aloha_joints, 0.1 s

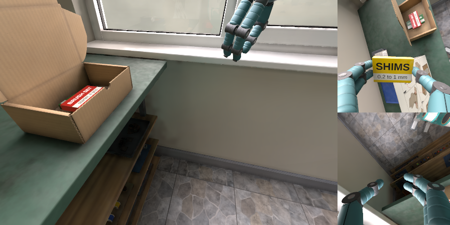R joints 52 86 -37 119 86 -83 -59, 420 -336 942, 15 5 -99, -27 96 1, 43, tips 0 -31 146, 12 30 147, -12 29 147. L joints 122 82 -86 118 96 -81 88, 470 234 1140, 41 2 -91, -82 -43 -38, 80, tips 0 47 146, 12 -50 146, -12 -50 147. Torso joints 470. Base. Head -27 38. Camera 185 -39 1033, 70 -36 -62, -45 -89 0
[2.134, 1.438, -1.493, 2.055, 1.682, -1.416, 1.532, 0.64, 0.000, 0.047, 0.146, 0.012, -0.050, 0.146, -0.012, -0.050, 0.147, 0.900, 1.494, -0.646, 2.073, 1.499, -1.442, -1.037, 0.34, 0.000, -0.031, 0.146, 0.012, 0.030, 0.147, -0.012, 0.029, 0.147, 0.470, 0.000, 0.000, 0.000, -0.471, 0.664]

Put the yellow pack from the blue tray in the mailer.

[2.123, 1.309, -1.476, 2.064, 1.715, -1.382, 1.417, 0.52, 0.000, 0.040, 0.146, 0.012, -0.044, 0.147, -0.012, -0.045, 0.147, 0.898, 1.490, -0.650, 2.069, 1.497, -1.441, -1.039, 0.34, 0.000, -0.031, 0.146, 0.012, 0.030, 0.146, -0.012, 0.029, 0.147, 0.471, 0.000, 0.000, 0.000, -0.471, 0.663]
